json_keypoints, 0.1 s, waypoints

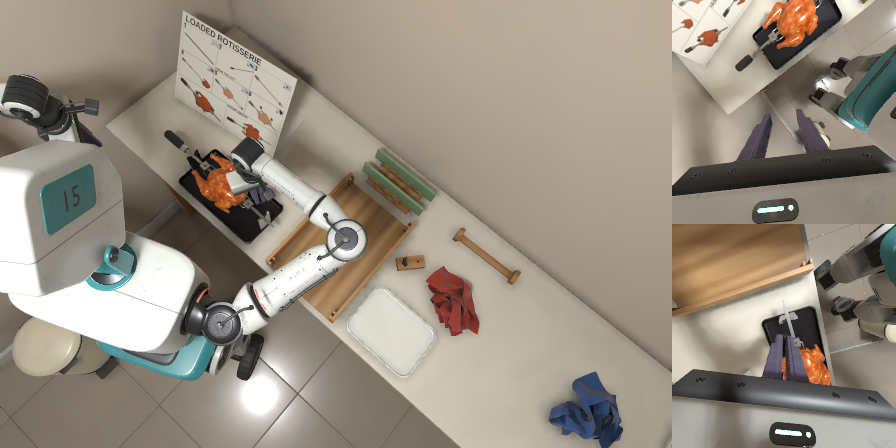R 401 -156 174, 0 -1 -100, -67 74 0, 7. L 311 206 348, 9 0 -100, -76 -64 -7, 46. Base. Camera 14 -418 1286, 33 3 -94, 32 -94 9
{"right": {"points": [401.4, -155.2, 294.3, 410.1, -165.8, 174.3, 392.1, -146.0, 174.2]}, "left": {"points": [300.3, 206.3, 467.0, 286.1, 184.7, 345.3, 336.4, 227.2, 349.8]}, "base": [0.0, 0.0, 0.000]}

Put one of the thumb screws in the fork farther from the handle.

{"right": {"points": [399.8, -116.1, 283.3, 407.4, -121.6, 163.2, 390.7, -110.6, 163.3]}, "left": {"points": [300.4, 206.6, 467.1, 286.0, 184.7, 345.4, 336.6, 226.9, 349.7]}}
